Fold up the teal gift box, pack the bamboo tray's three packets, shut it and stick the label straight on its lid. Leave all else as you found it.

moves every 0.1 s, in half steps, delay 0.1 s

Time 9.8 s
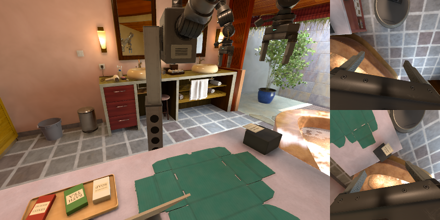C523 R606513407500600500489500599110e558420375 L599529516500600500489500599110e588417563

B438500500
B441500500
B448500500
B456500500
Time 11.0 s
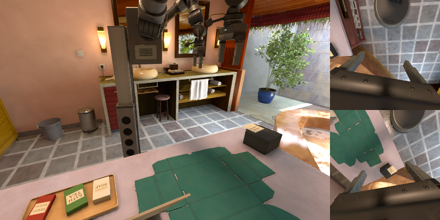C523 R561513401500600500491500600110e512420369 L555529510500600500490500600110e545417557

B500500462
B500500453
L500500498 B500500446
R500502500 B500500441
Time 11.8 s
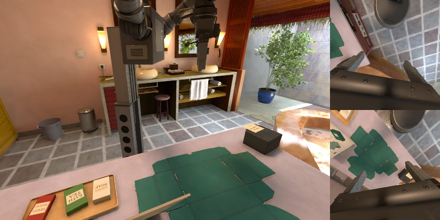C523 R525513376500600500520500598110e469420360 L552529481500600500520500598110e556417529

L498500498 B500500419
L500500500 B500500416
B500500415
B499500415
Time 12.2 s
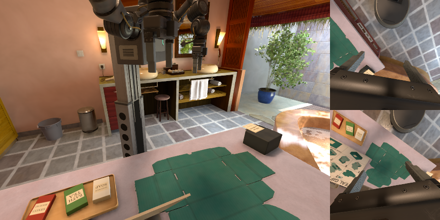C523 R492513363500600500543500590110e434420361 L543529459500600500543500590110e558417505

B499500416
B500500418
B500500420
B500500424
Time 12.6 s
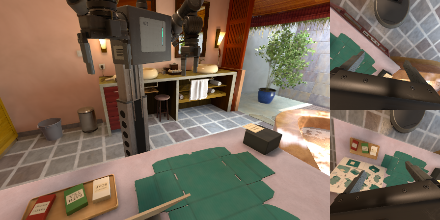C523 R456513359500600500564500577110e399420371 L529529440500600500563500577110e555417480

B500500428
B500500433
B500500439
B500500447
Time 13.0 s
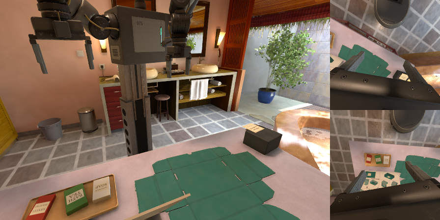C523 R422513364500600500580500560110e367420391 L512529425500600500580500560110e545417456

R502500502 L502500502 B500500455
B500500461
L504500501 B500500470
R504498499 B500500479
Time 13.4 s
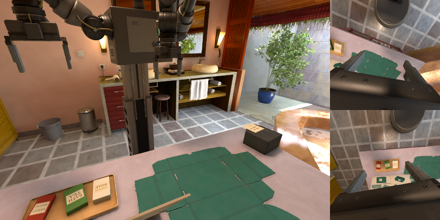C523 R405513369500600500587500550110e356420400 L502529419500600500586500550110e540417448

B500500487
R504498499 L502500502
R504500499
hold
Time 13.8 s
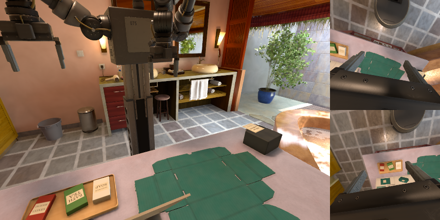C523 R399513372500600500589500546110e352420405 L498529418500600500589500546110e538417445

hold
hold
hold
hold
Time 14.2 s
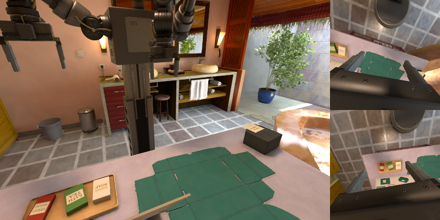C523 R400513371500600500589500546110e353420404 L499529418500600500589500547110e538417445

L499502496498494502500
L500504486497484507500
L500508470492470511500
L501512453488454516500
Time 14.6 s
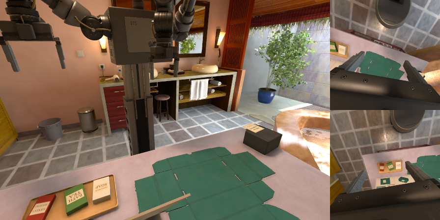C523 R400513371500600500589500546110e353420404 L498529416498600499585503552110e541419444

L506520441487438522500
L516524427488422528500e577562485
L529532419488410532500e589576487
L546538412489398536500e594586492
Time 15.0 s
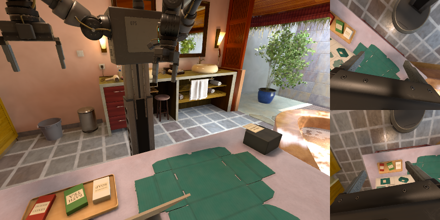C523 R400513371500600500589500546110e352420404 L499533406487599489560517578110e549425442

L564548412489386538500e595594500
L585558417494380539500
L607572428496374539500
L625582441498374539500
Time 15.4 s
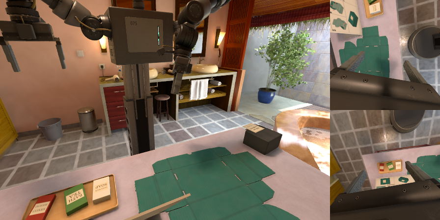C523 R400513371500600500589500546110e352420404 L513543387479592468476527593110e572448442

L640594459497372537500
L648600478497376533500
L648600501496386529500
L644598517496396525500
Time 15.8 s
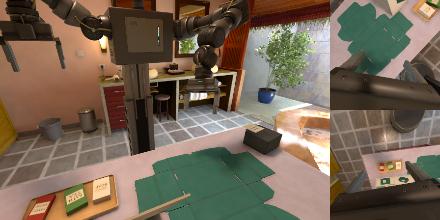C523 R400513371500600500589500546110e352420404 L536559380489588454416516551110e583464447

L628588530497408519500
L610576536496422513500
L590562537497438508500
L565544531497458505500
